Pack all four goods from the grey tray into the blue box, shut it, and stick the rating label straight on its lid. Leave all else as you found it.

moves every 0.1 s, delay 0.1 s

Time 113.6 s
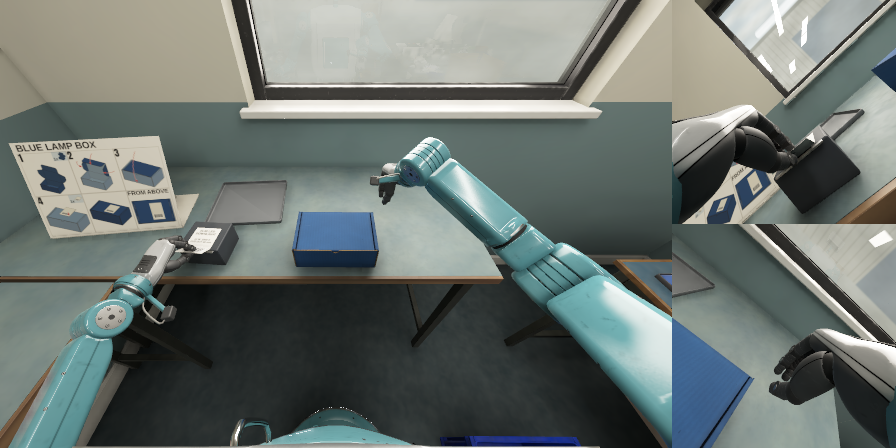C546 R536603376493599510501490600012t515533624i521560626m504561626e586577294 L403622343504572569495570428000t515461625i522447626m504446626e407608221 E500546

Lt501488495i499507496m500503498
Lt501487495i499508497
Li499509497
Lt501489496
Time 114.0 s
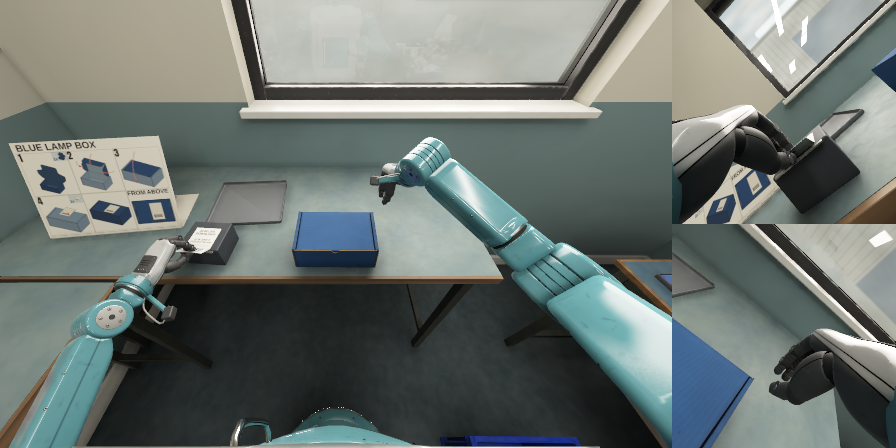C546 R536603376493599510501490600012t515533624i521560626m504561626e586577293 L403622343504572569495570428000t515459624i521447625m504446625e407608221 E500546

hold
hold
hold
L500493502
L500485505
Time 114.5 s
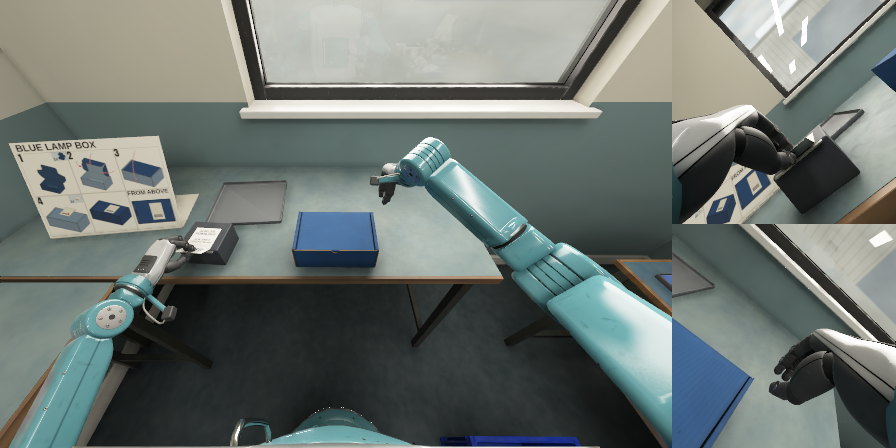C546 R536603376493599510501490600012t515533624i521560626m504561626e586577293 L403622343505572569495570428000t515459624i521447625m504447625e407608221 E500546

L500481506
L500481506
L500482506
L500482506
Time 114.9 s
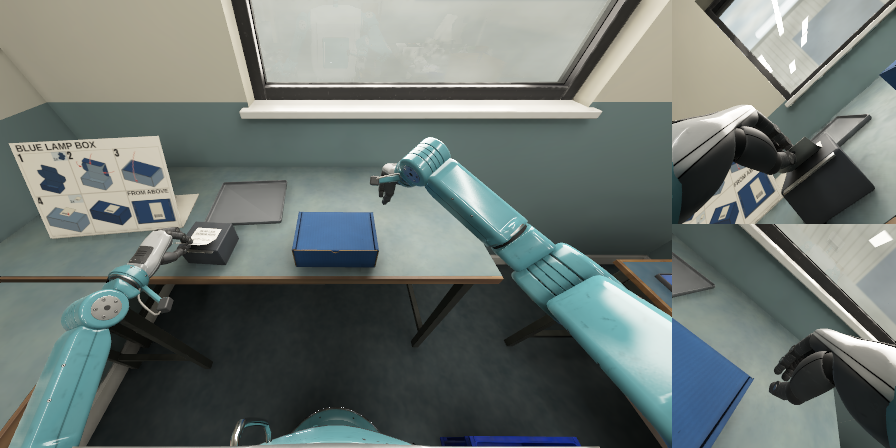C546 R536603376493599510501490600012t515533624i521560626m504561626e586577293 L403616345505572569495569428000t515458624i521448625m504447625e409609225 E500546

L501481506e504503512
L501479505e504502512
L500476503e501501511
L500473502e498499511
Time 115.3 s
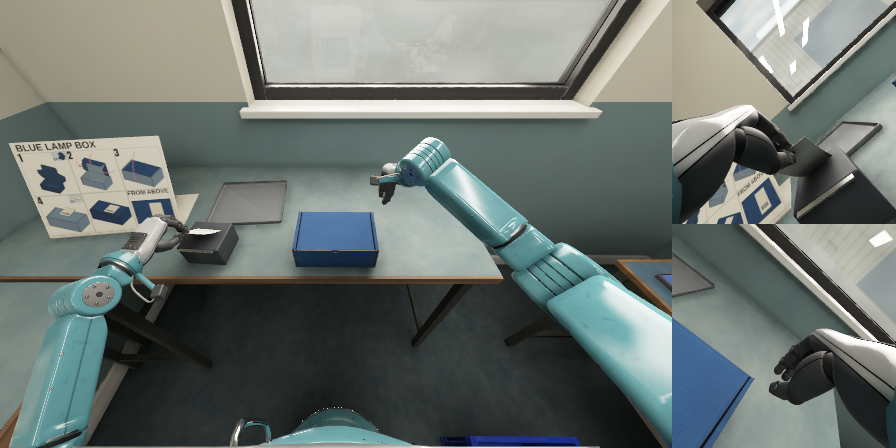C546 R536603376493599510501490600012t515533624i521560626m504561626e586577293 L403607347504572569495569428000t515458624i521448625m504447625e411610229 E500546

L500472501e497499511
L500473500
L500483500
L500494500
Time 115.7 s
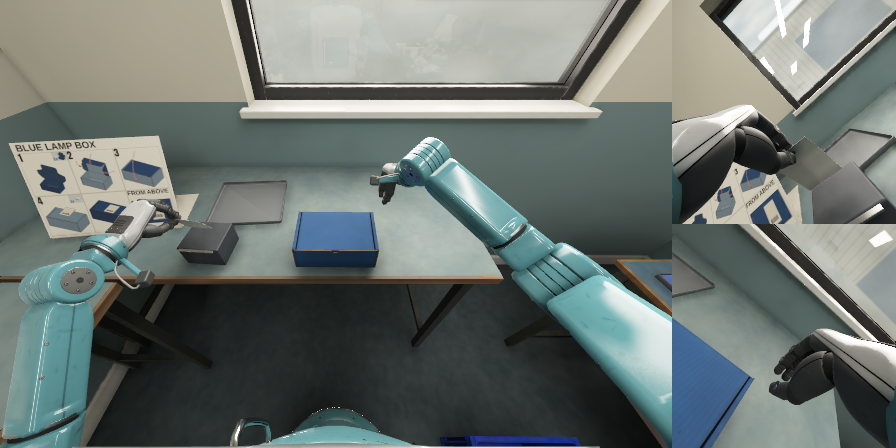C546 R536603376493599510501490600012t515533624i521560626m504561626e586577294 L403596348505572569495569428000t515458624i521448625m504447625e410609234 E500546

hold
hold
hold
hold
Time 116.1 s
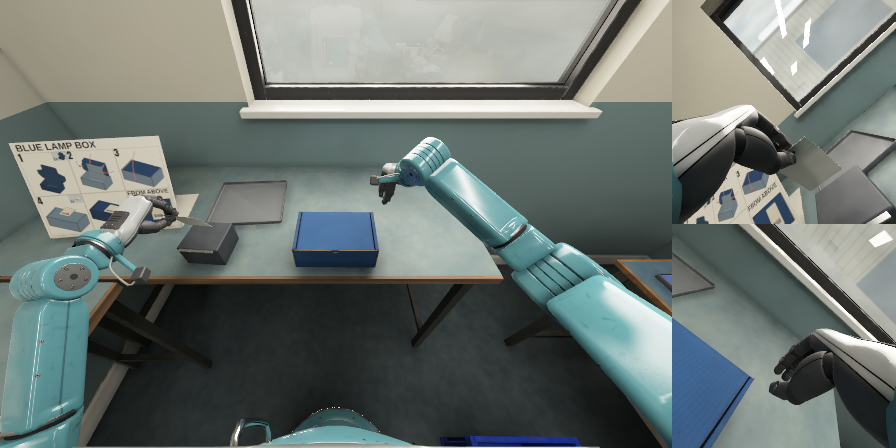C546 R536603376493599510501490600012t515533624i521560626m504561626e586577294 L403594348504572569495569428000t515458624i521448625m504447625e409609235 E500546

L516497504
L533494508m501504498
L545494510
L550496511499499500500
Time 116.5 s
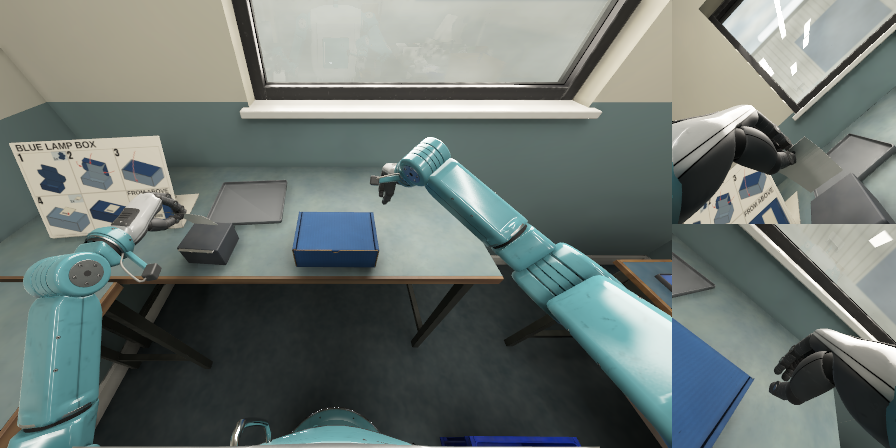C546 R536602376493599510501490600012t515533624i521560626m504561626e586577294 L410593349505572569495569428000t515458624i521448625m504447625e414611237 E500546

R500500499 L552497511498497500500e536507518
L552497511498496500500e526503516
L552497511498496501500e519501516
L552498511498496501500e518499518
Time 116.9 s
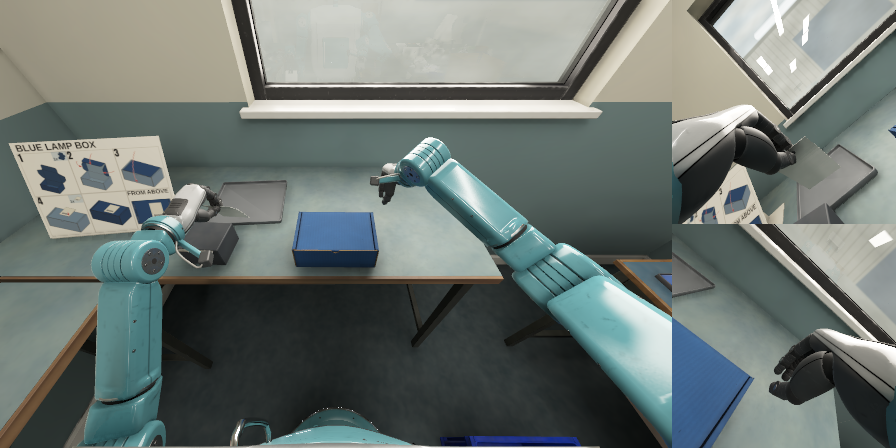C546 R536603376493599510501490600012t515533624i521560626m504561626e586577293 L432592354502573568498568427000t515458624i521448625m504447625e428614245 E500546

L552498510499497501500e516498517
L552498509500497501500e514497517
L552499508502498501500e512496516
L552500507504499500500e509496515
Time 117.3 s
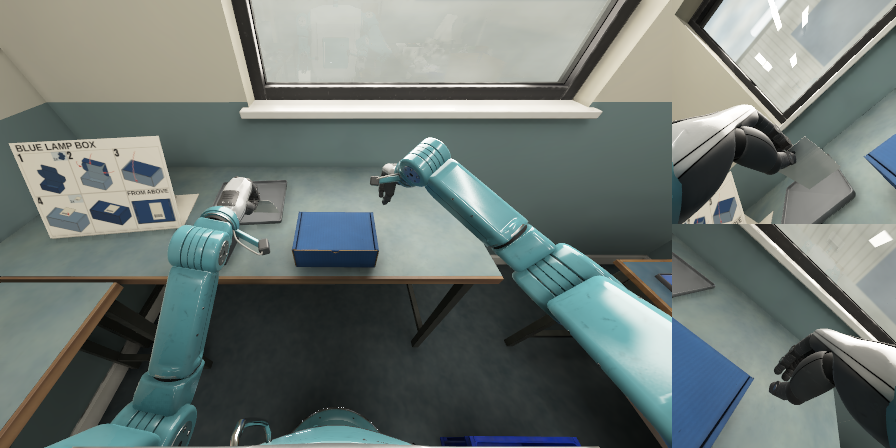C546 R536603376493599510501490600012t515533624i521560626m504561626e586577293 L454591358497575567501567425000t515458624i521448625m504447625e435613253 E500546

L552502506506500500500e507496514
L552503504507501500500e506495515
L552505502508502499500e505494515
L551507501508502499500e505493516
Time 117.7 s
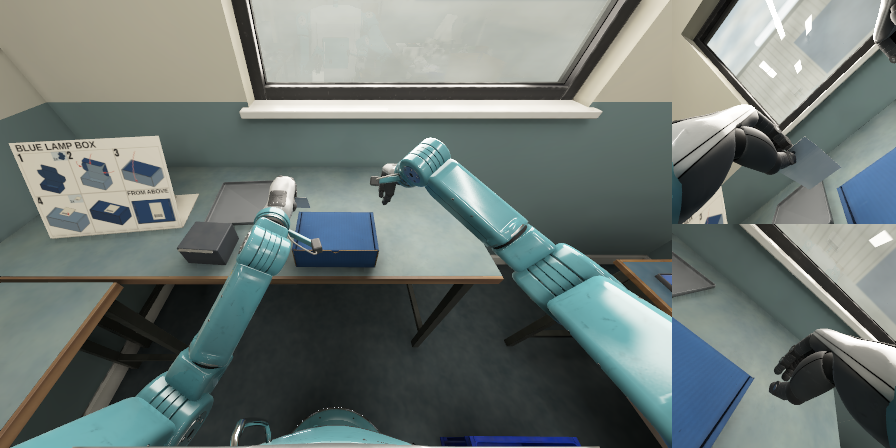C546 R536603376493599510501490600012t515533624i521560626m504561626e586577293 L477591361496569572501572431000t515458624i521448625m504447625e439611259 E500546

L549509500508502499500e507492517
L545511499508502499500e514495511
L538512499506502499500
L530511498503502499500
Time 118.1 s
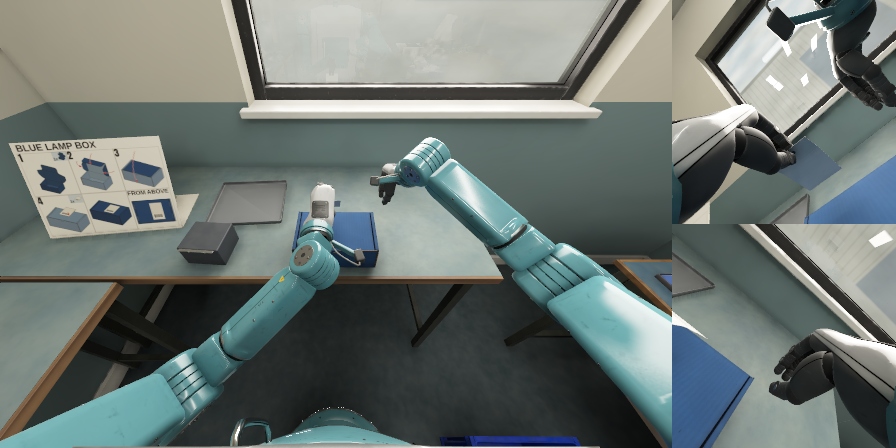C546 R536603376493599510501490600012t515533624i521560626m504561626e586577293 L498594361499560580500580440000t515458624i521448625m504447625e443609265 E500546

L517507499
hold
L500500500501500500500
hold
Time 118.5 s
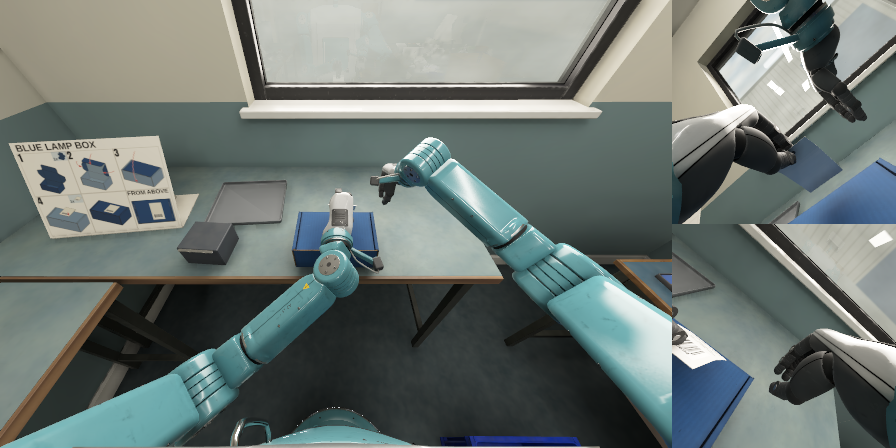C546 R536603376493599510501490600012t515533624i521560626m504561626e586577293 L506597361501558582500582442000t515458624i521448625m504447625e449609265 E500546

hold
L499511501
L499521500
L500523496
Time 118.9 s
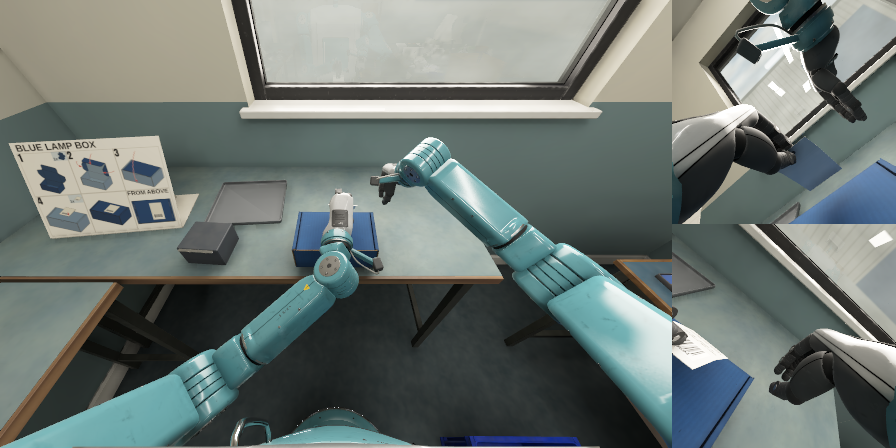C546 R536603376493599510501490600012t515533624i521560626m504561626e586577293 L506599361500557582500582443000t515458624i521448625m504447625e449609264 E500546

L500520491
L500519489
L500519489
L500518491
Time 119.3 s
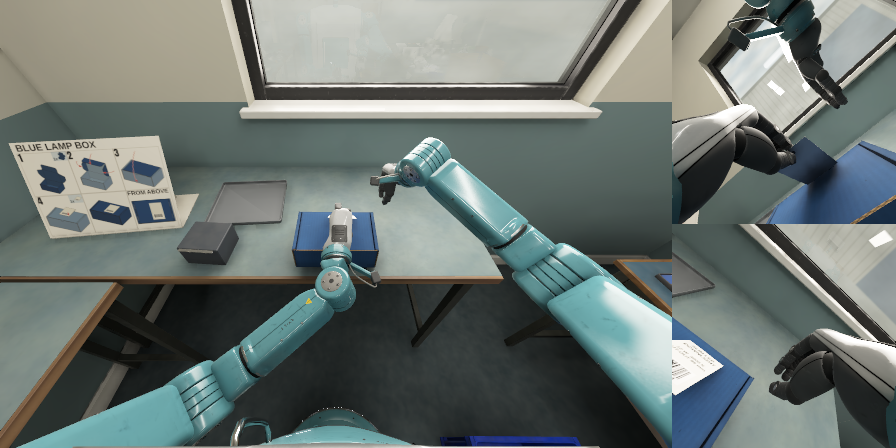C546 R536603376493599510501490600012t515533624i521560626m504561626e586577293 L506608358500557582500582443000t515458624i521448625m504447625e448611260 E500546

L500517493
L500514496t502491497
L500511498
L500507500
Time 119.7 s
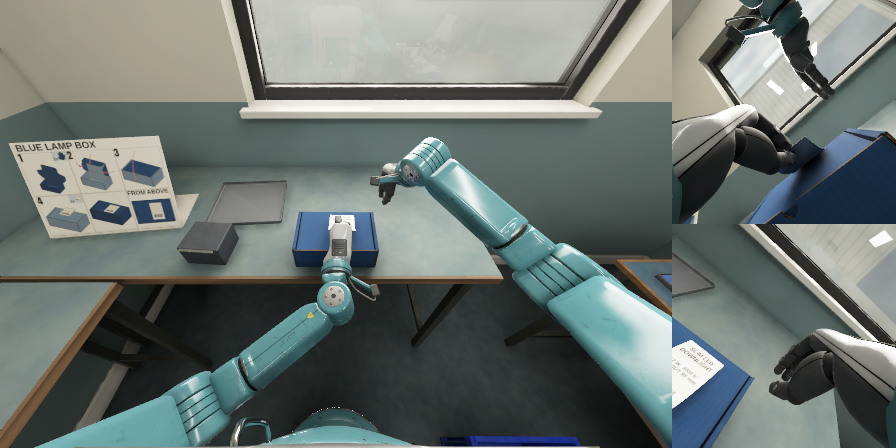C546 R536603376493599510501490600012t515533624i521560626m504561626e586577293 L506615355500557582500582443000t515458624i521448625m504447625e447612257 E500546

L500506500
Le498499503
hold
hold
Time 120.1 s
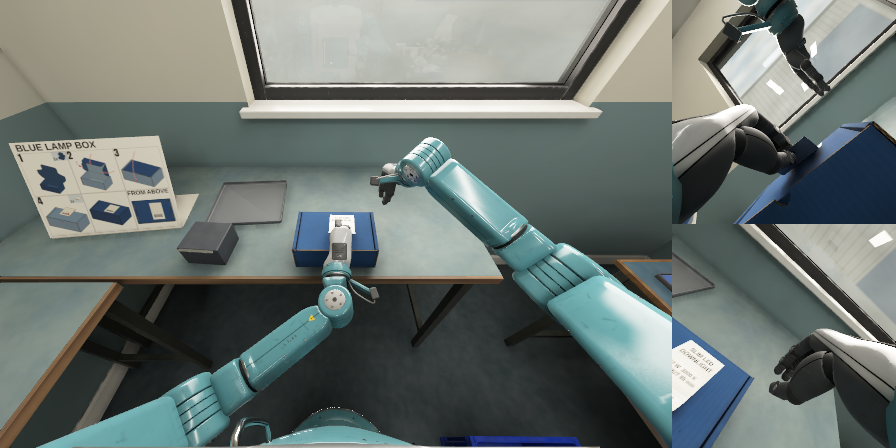C546 R536603376493599510501490600012t515533624i521560626m504561626e586577293 L506618355500557582500582443000t515458624i521448625m504447625e446612257 E500546

hold
hold
hold
hold
hold
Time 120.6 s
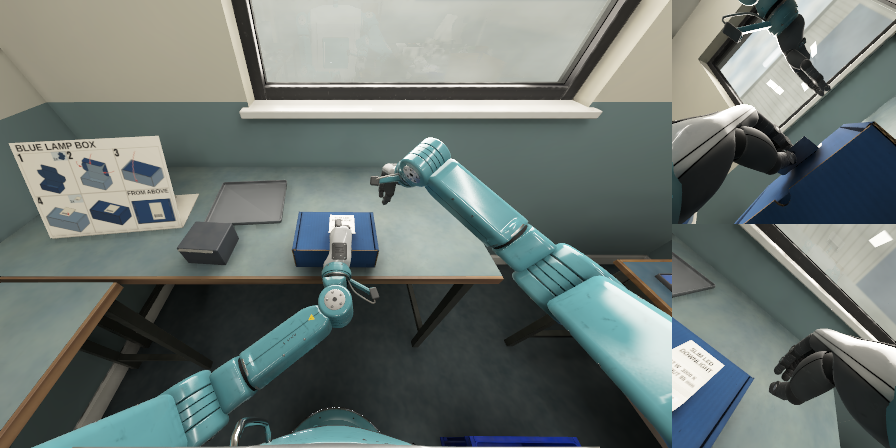C546 R536603376493599510501490600012t515533624i521560626m504561626e586577293 L506618355500557582500582443000t515458624i521448625m504447625e446612258 E500546

R482506500
R463513500
R454515500e469503507 L500500500
R456515501e468501507
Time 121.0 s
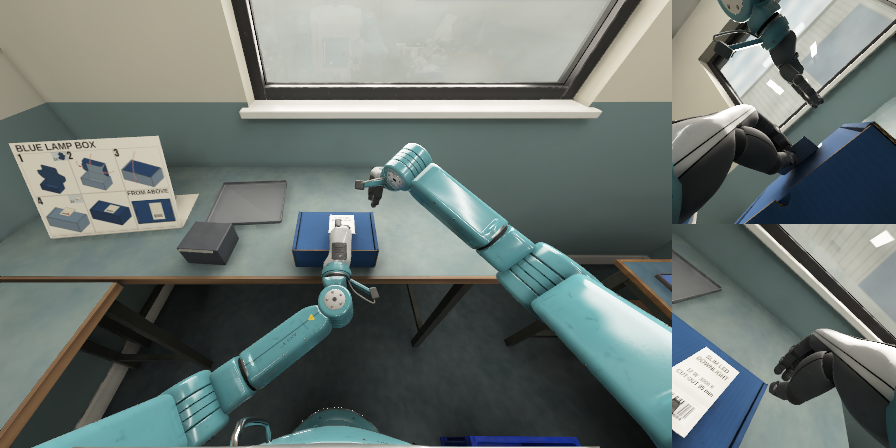C546 R526606376493599509500491600012t515533624i521560626m504561626e581578295 L506618355500557582500582443000t515458624i521448625m504447625e446612258 E500546

R460516501e469502504
R463518500e470503502
R470520499
R478521499
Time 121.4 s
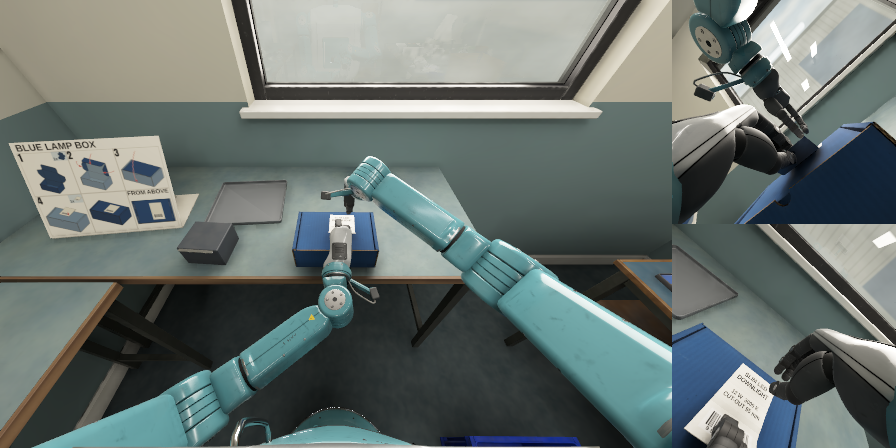C546 R509613376493599509501491600012t515533624i521560626m504561626e567578297 L506617355500557582500582443000t515458624i521448625m504447625e446612258 E500546

R488519500
R496515500
R500511500
R501508500
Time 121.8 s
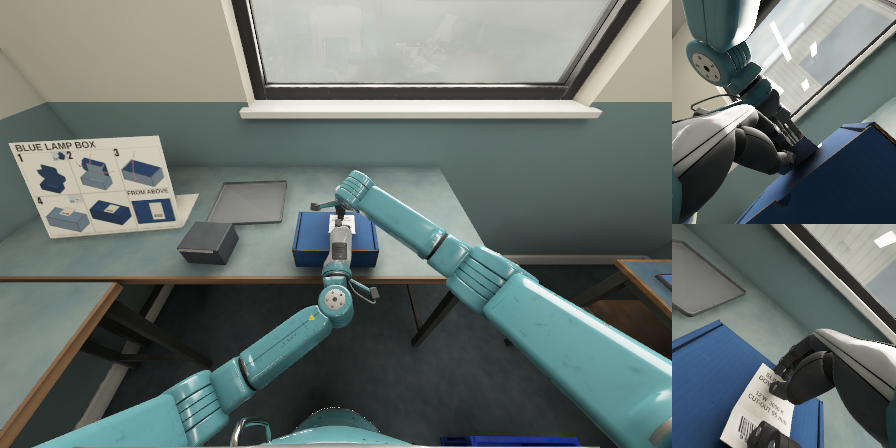C546 R505620376493599510501490600012t515533624i521560626m504561626e561580296 L506617355500557582500582443000t515458624i521448625m504447625e446612258 E500546

R501508500
hold
hold
Rt501499501
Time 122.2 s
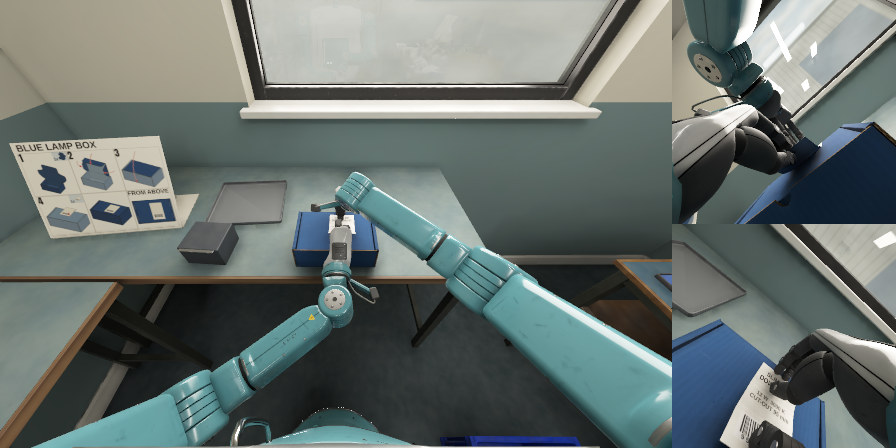C546 R505621376492599510500490600012t515534624i521560626m504561626e561581296 L506617355500557582500582443000t515459624i521448625m504447625e446612258 E500546

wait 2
R501508500t501498501 L500500501t501495498i500504498m500502499
Lt500499500i500501500m500501500
Lt500501500i500499500m500499500
Lt500502500i500498500m500498500
Lt500502500i500497500m500497500
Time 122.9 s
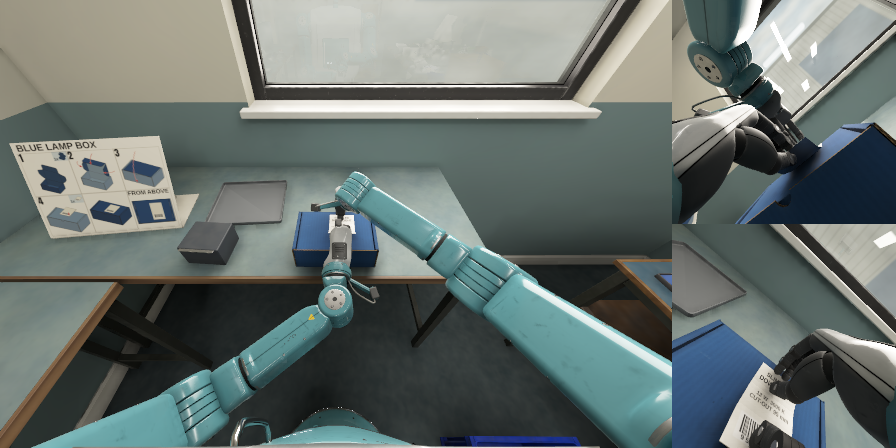C546 R505621376492599510500490600012t515534624i521560626m504561626e561581296 L506617355500557582500582443000t515460624i521447626m504446625e446612258 E500546

Rt502497501 Lt500503500i500497500m500496500
Lt500507500i500493500m500494500
Lt500508500
R501508500 Lt500508500
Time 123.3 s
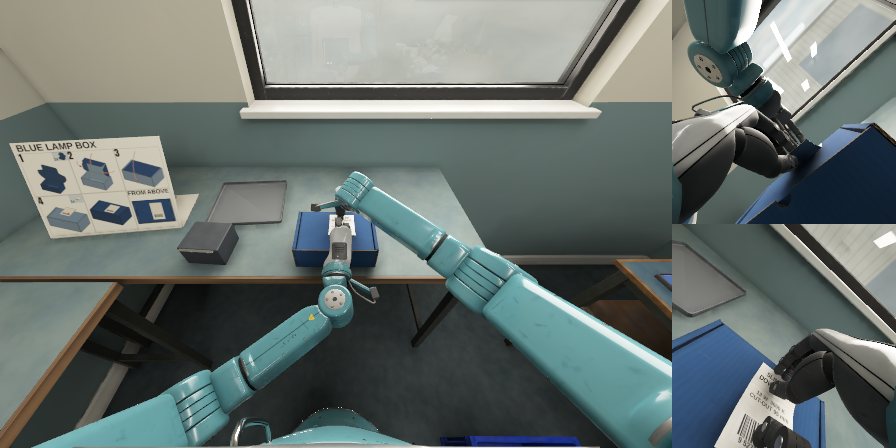C546 R505621376492599510500490600012t515534624i521560626m504561626e561581296 L506617355500557582500582443008t515465624i521442625m504441625e446612258 E500546

Lt500506500
L500499501t500507500i500496500m500496500
Lt500506500
Rt502497500 L500498501t500507500i500495500m500495501
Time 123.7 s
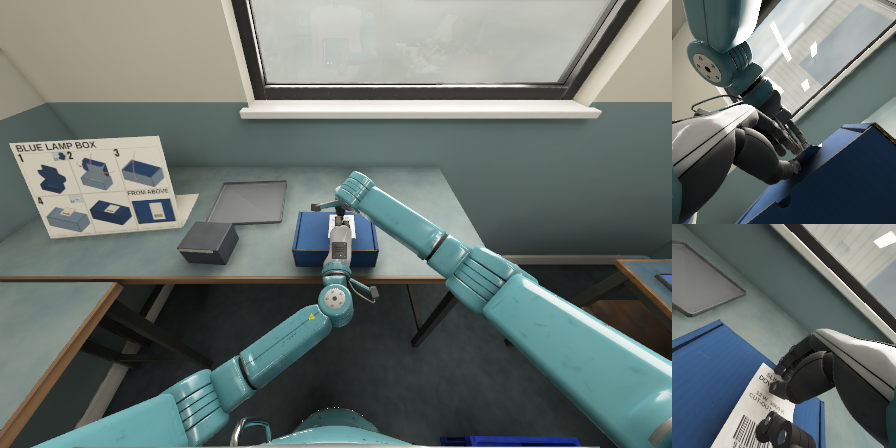C546 R505620376492599510500490600012t515534625i521560626m504561626e561581296 L506617355500557582500582443020t515473624i521437625m504438625e446612258 E500546

L500498501
L500498501t500506499i500496500m500496500
Rt502497501 L500498499t500504500m500497500
L500499497
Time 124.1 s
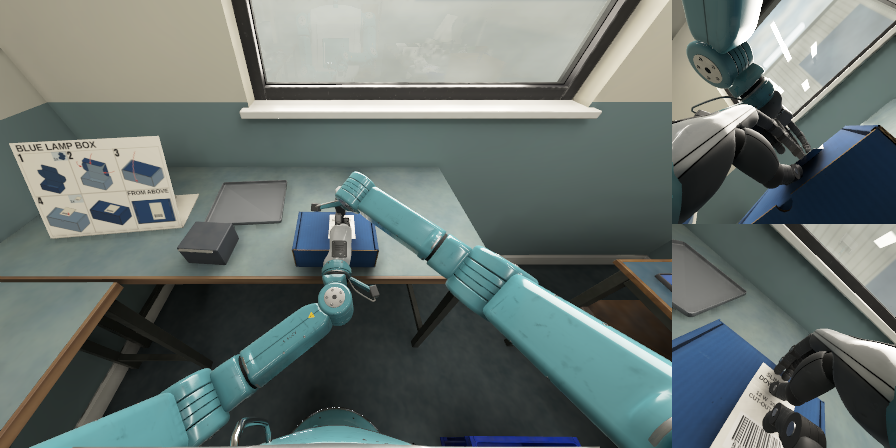C546 R505621376492599510500490600013t515533624i521560626m504561625e561581296 L506616356500557582500582443031t515478624i521433625m504433625e446612258 E500546

L500500495t500499500
L500501496t500496500
L500501496t500495500
L499501495
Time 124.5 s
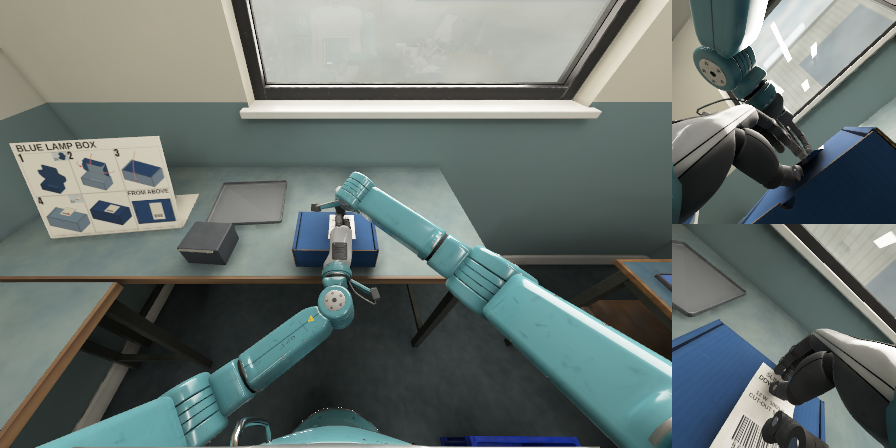C546 R505621376492599510500490600012t515533624i521560626m504561625e561581296 L506616354500557582500582443032t515478624i521431625m504432625e446612257 E500546

L499500495
L500501495
L500501496
L500500496
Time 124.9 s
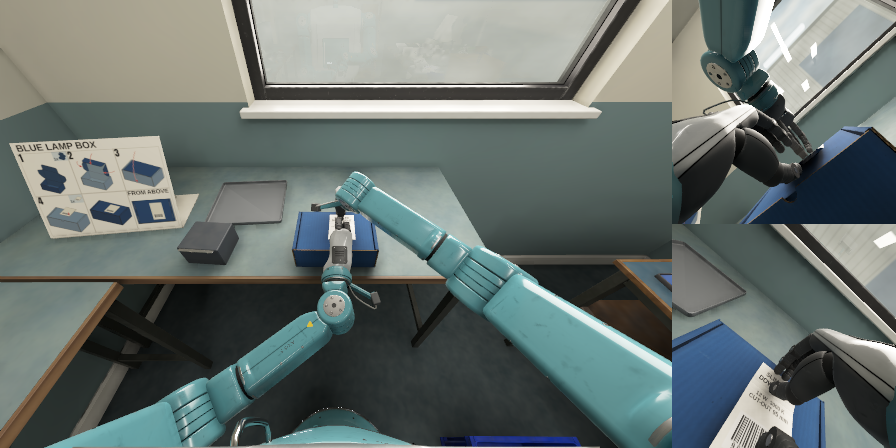C546 R505621376492599510500490600012t515533624i521560626m504561625e561581296 L506616351501557582500582443029t515475624i521431625m504432625e446613256 E500546

Rt501497502 L500500495
L500501496
hold
Rt501496501
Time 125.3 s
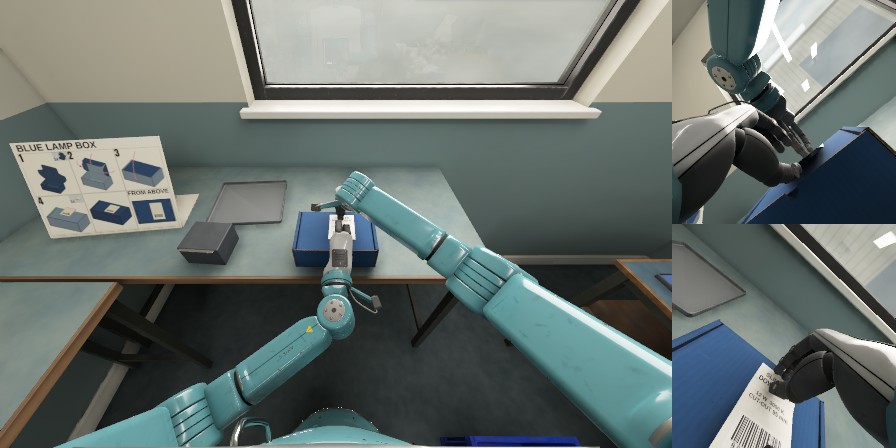C546 R505620376492599510500490600012t515534625i521560626m504561625e561581296 L506616349500557582500582443029t515475624i521431625m504432625e445613254 E500546

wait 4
L500501502
hold
hold
Rt501496500
hold
hold
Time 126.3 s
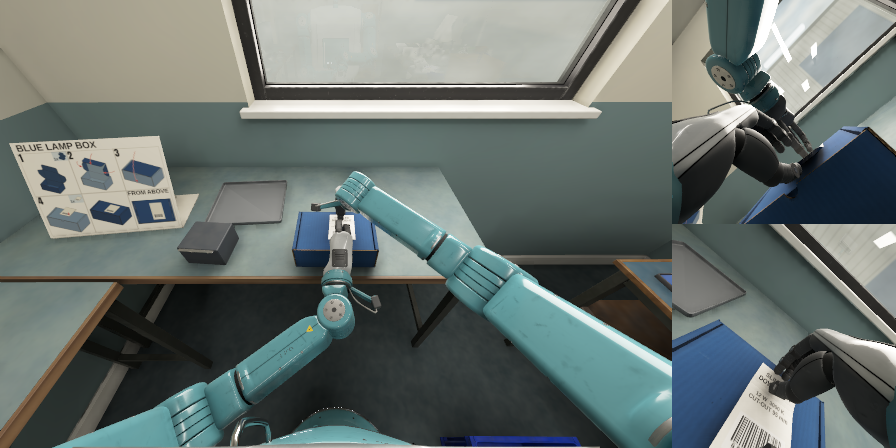C546 R505620376492599510500490600012t515533625i521560626m504561625e561581296 L506616349500557582500582443029t515475624i521431625m504432625e445613254 E500546

R501504499 L499500497
R501500498t501493501i500503500m500503500 L499499493
R500495492499500500500 L500497489
R500490486t500492501i500503500 L500495485
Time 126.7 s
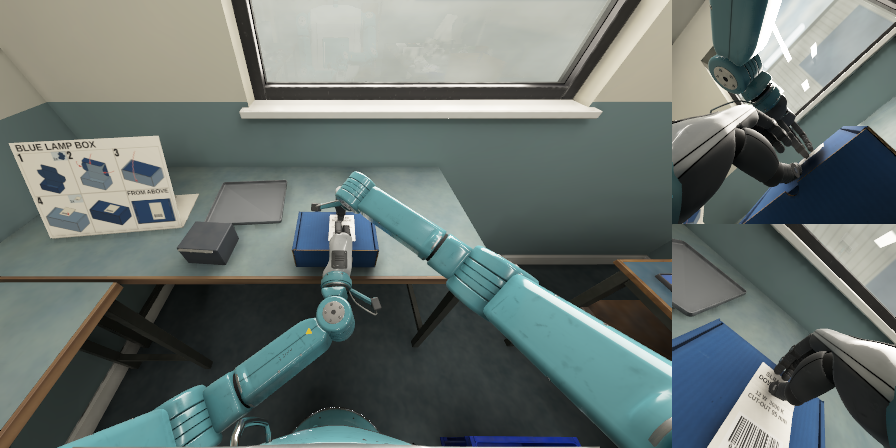C546 R505620376493599509500491600014t516532624i521561626m504561625e562581296 L506616348500557582500582443029t515475624i521431625m504432625e445613253 E500546

R501491481499500500500t499497500i500504500m500504500 L500496482
R500496478498500500500t499500500m500503500 L500498483
R500501477495501500500t499499500i500505500m500505500 L500500486
R500504478494500500500 L500500490
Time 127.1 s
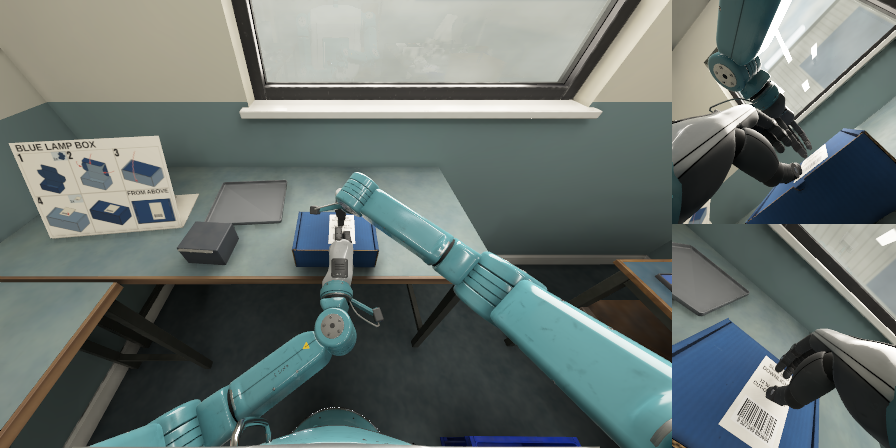C546 R505618368492599508500492600025t515525625i521566626m504566625e565583294 L506614341501557582500582443029t515475624i521431625m504432625e444615248 E500546

R500507484494500500500e504501498 L500500494
R500509491495500500500
R500508497497500500500
R500507499
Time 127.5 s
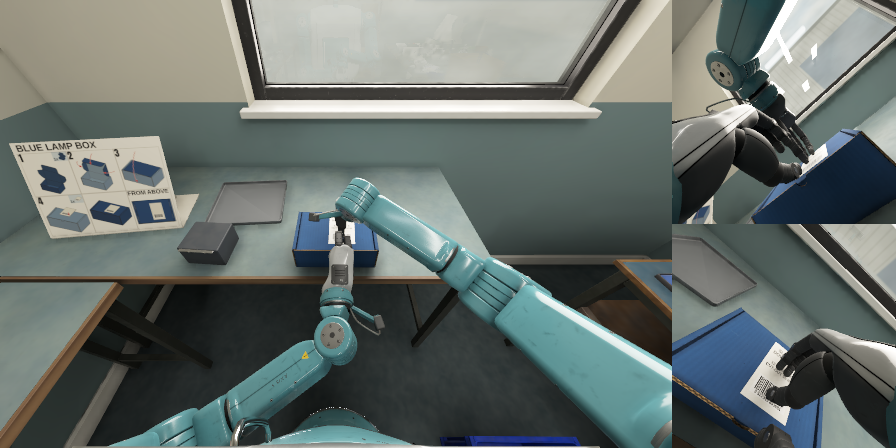C546 R505620361492600500501500600029t515525625i521569626m504569626e567585293 L506614338501557582500582443029t515475624i521431625m504432625e443615246 E500546

R500504500
R500504499501500500500
R500504499504500500500
R500504498507500500500m500501501
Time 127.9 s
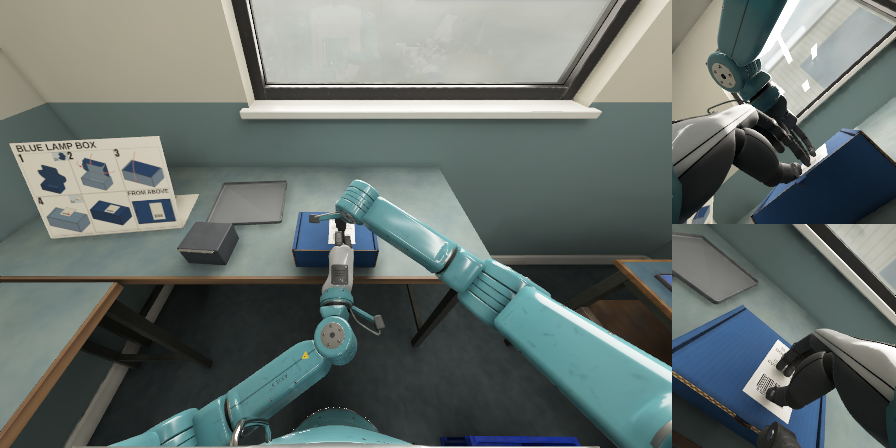C546 R505621361492600500501500600029t515525625i521569626m504569625e567585293 L506614338500557582500582443029t515475624i521431625m504432625e443615246 E500546

R500503497509500500500m500502501
R500503498509500500500
R500504499506500500500m500500499
Rt501499500
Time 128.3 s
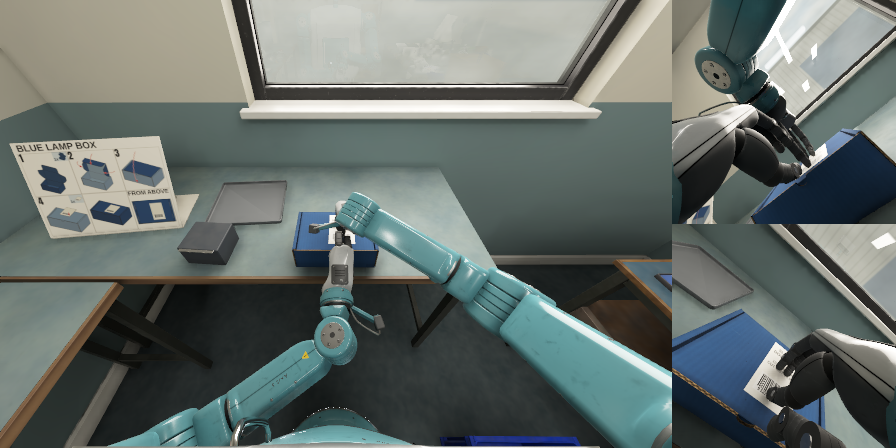C546 R505621360492599512501488599030t515525625i521569626m504570626e569588290 L506614338500557582500582443029t515475624i521431625m504432625e443615246 E500546

Rm500499500
hold
Rt501499500
hold
R501503501
R507492501
R516479502t501496500i500503500m500503500 L498498501t500501500i500498500m500498500
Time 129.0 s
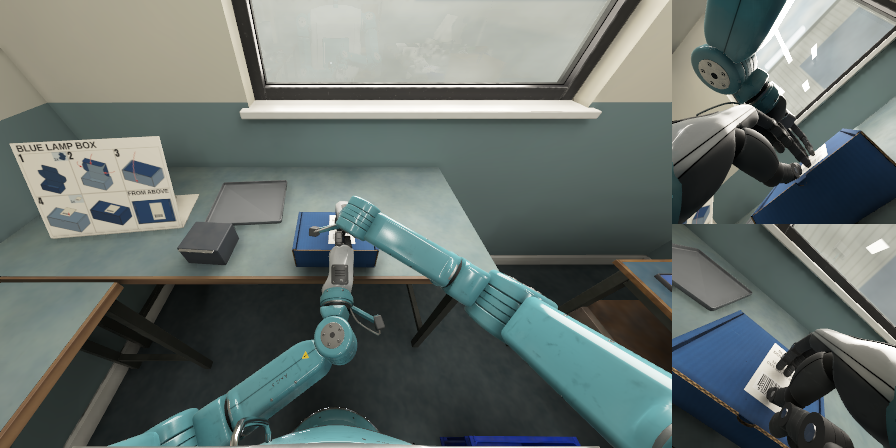C546 R505621360492599513501487599029t515525624i521569626m504569625e570589290 L506614338500557582500582443029t515475624i521431625m504432625e443615246 E500546

R526468501t500494500i500505500m500505500 L488488501
R533466500t500498500i500502500m500503500 L475478502t500503500i500497500m500496500e479500501
R535466499t499494500i500506500m500506500 L463472503t500507500i500493500m500493500e470499502
R535466499t500498500i500502500m500502500 L456469504499500499500t500503500i500497500m500497500e465497501
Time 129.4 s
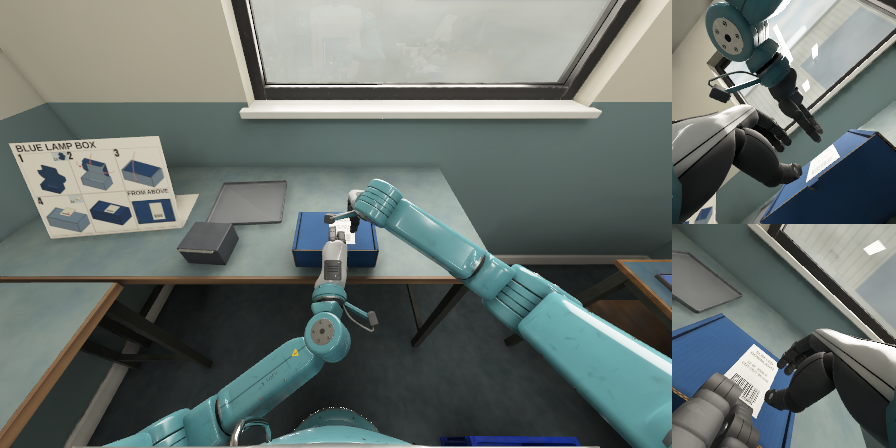C546 R515610360492599514501486599037t515520624i521573626m504573625e578585290 L501610339501557582500582443032t515476624i521429625m504429625e439615246 E500546

R533466499t500493500i500507500m500507500 L454469503t500507500i500493500m500494500e464494501
R530467499t500499500i500501500m500501500 L456471503500500500500t500503500i500498500m500498500e464492502
R525472500t500494500i500506500m500506500 L461477504501500501500t500508500i500493500m500493500e468491503
R520478501t500490500i500510500m500510500 L469483503t500511500i500489500m500489500e474492502
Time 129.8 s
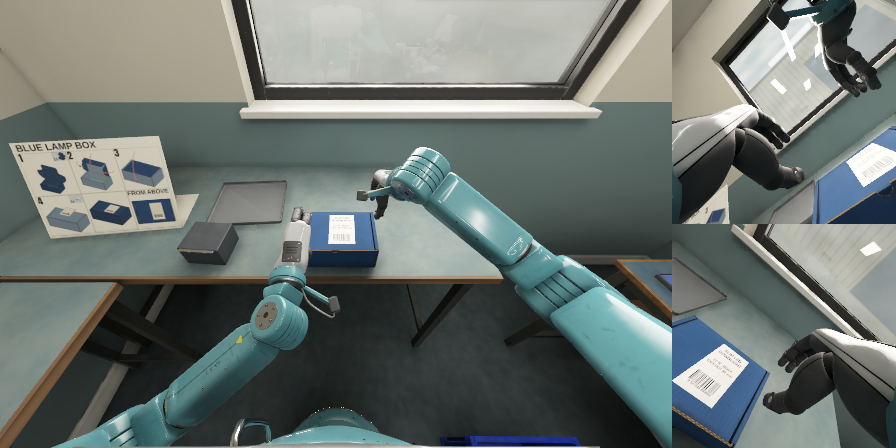C546 R529595360492599514501486599047t515516624i521578626m504578626e589580291 L482597340501558582500582442045t515483624i521423625m504423626e424613247 E500546

R511488501t500489500i500511500m500511500 L483491502t500512500i500489500m500489500
L494497501
Li500497500
hold
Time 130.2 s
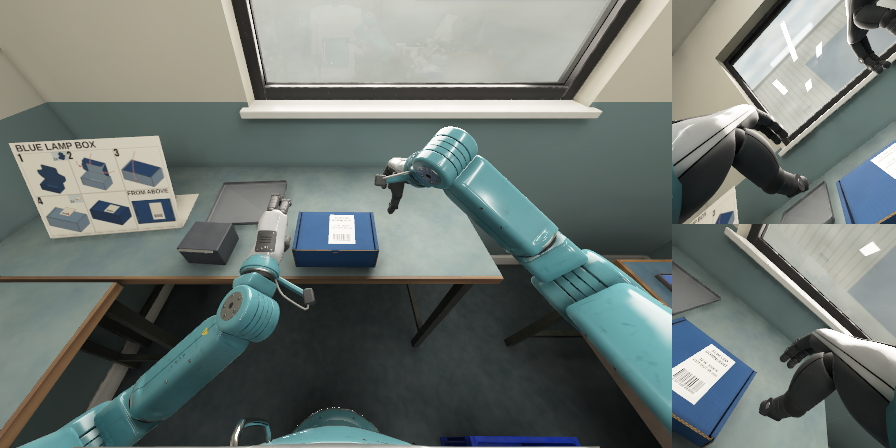C546 R535589360492599514501486599067t515506624i521588626m504588626e592577291 L474592341501557582500582443068t515495624i521412625m504412626e416610247 E500546

R500500500
hold
L500500499
hold
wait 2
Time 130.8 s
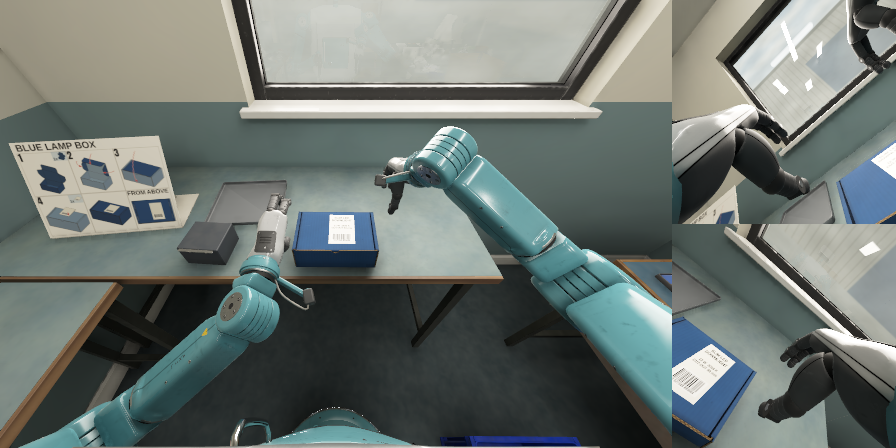C546 R535589360492599514501486599069t515504624i521589626m504589626e592577291 L473592340501557582500582443070t515496624i521411625m504411626e416610247 E500546

hold
hold
hold
hold
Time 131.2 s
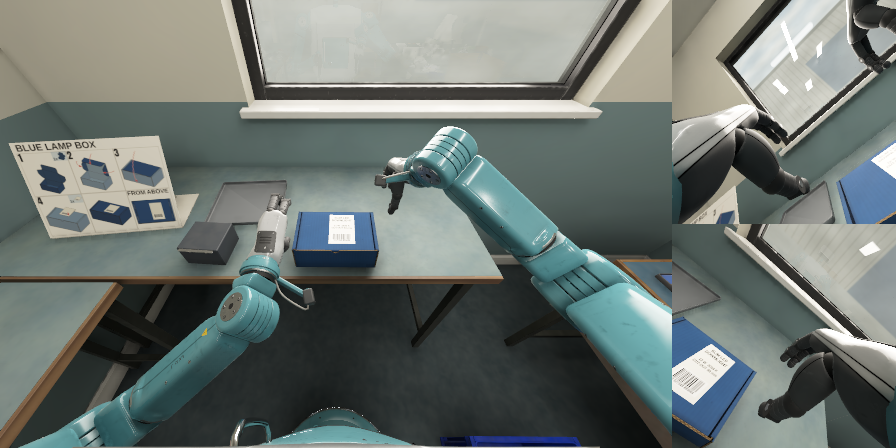C546 R535589360492599514501486599069t515504624i521589626m504589625e592577291 L473592340501557582500582443070t515496624i521411625m504411626e416610247 E500546

hold
hold
hold
hold
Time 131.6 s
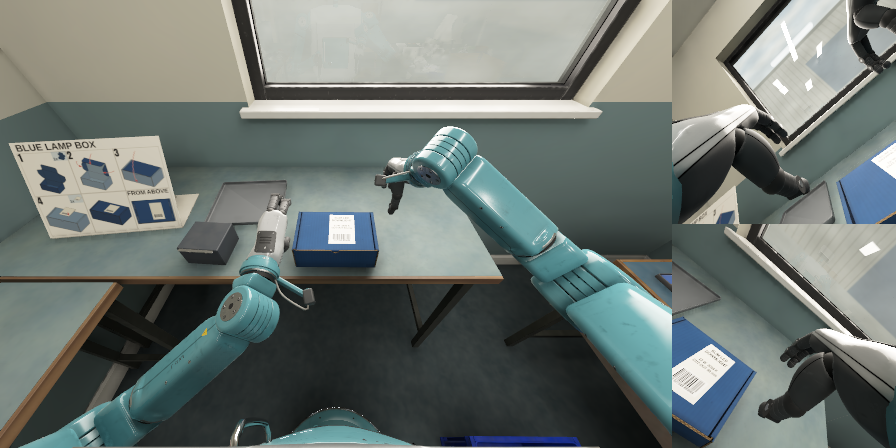C546 R535589360492599514501486599069t515504624i521589626m504589625e592577291 L473592340501557582500582443070t515496624i521411625m504411626e416610247 E500546

done
